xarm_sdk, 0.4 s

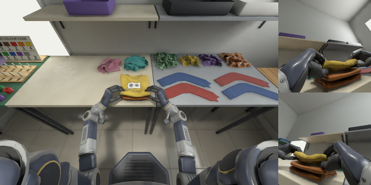R 495 -49 828, 52 82 -23, 41 0 91, 10, tips 15 34 125, 21 59 126, 4 59 125, -13 58 122, -28 59 110. L 498 104 828, 53 -82 -23, -41 0 -91, 9, tips 15 -35 124, 21 -59 125, 4 -59 125, -13 -56 122, -28 -58 109. Base. Head 0 52. Camera 107 0 1324, 61 0 -79, 0 -100 0
right.set_servo_cartesian([495.2, -49.2, 827.8, 104.4, -19.5, 142.8])
right.set_gripper_position(89)
right.move_thumb(15.0, 33.8, 124.7)
right.move_index(21.0, 59.1, 125.6)
right.move_middle(4.0, 58.8, 125.2)
right.move_ring(-13.0, 57.9, 122.0)
right.move_little(-28.0, 59.5, 109.7)
left.set_servo_cartesian([498.0, 103.8, 827.5, -104.4, -19.5, -142.4])
left.set_gripper_position(81)
left.move_thumb(15.1, -34.8, 124.3)
left.move_index(21.1, -58.9, 125.2)
left.move_middle(4.3, -58.9, 125.5)
left.move_ring(-12.6, -55.9, 121.7)
left.move_little(-27.8, -57.9, 109.5)
base.move(0.0, 0.0, 0.0)
head.move(0.1, 52.1)

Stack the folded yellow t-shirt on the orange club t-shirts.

right.set_servo_cartesian([496.4, -48.9, 831.6, 104.3, -19.6, 142.9])
right.set_gripper_position(212)
right.move_thumb(14.9, 26.1, 124.1)
right.move_index(21.1, 66.7, 125.0)
right.move_middle(4.0, 67.0, 125.1)
right.move_ring(-12.3, 67.2, 121.2)
right.move_little(-27.6, 69.2, 109.2)
left.set_servo_cartesian([499.4, 104.1, 831.2, -104.4, -19.4, -142.4])
left.set_gripper_position(213)
left.move_thumb(14.8, -27.1, 124.3)
left.move_index(21.1, -66.5, 125.3)
left.move_middle(4.3, -66.9, 125.5)
left.move_ring(-12.6, -67.1, 121.5)
left.move_little(-27.7, -69.0, 109.5)
